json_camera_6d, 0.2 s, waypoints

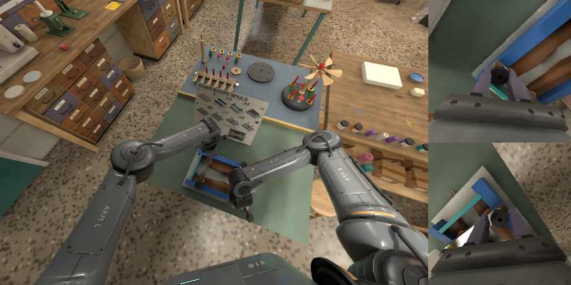R 102 288 729, 0 39 92, -76 60 -26, 45. L -21 62 826, 0 40 92, 29 88 -38, 36. Base. Head -12 67. Camera 1705, 0 -39 -92
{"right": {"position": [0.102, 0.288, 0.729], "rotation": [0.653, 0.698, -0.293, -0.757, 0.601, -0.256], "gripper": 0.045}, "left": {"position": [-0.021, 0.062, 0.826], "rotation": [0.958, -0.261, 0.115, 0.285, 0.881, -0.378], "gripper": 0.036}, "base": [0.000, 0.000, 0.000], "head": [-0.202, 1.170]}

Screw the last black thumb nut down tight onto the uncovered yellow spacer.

{"right": {"position": [0.102, 0.287, 0.729], "rotation": [0.901, 0.400, -0.167, -0.434, 0.829, -0.353], "gripper": 0.045}, "left": {"position": [-0.021, 0.061, 0.825], "rotation": [0.960, -0.257, 0.113, 0.281, 0.883, -0.377], "gripper": 0.026}, "base": [0.000, 0.000, 0.000], "head": [-0.202, 1.170]}
